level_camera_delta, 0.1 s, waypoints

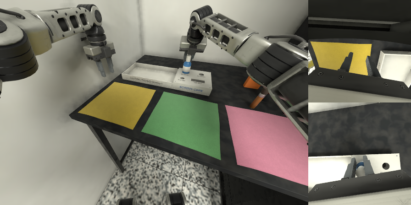R 184 216 593, 7 88 48, 99 2 -17, 22. L -223 234 478, 0 100 0, 50 0 87, 40. Base. Head -5 42. Camera 1122, 0 67 74, 100 0 0

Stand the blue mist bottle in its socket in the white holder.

R500500500499500500500 L500500500500501500500 B500500500
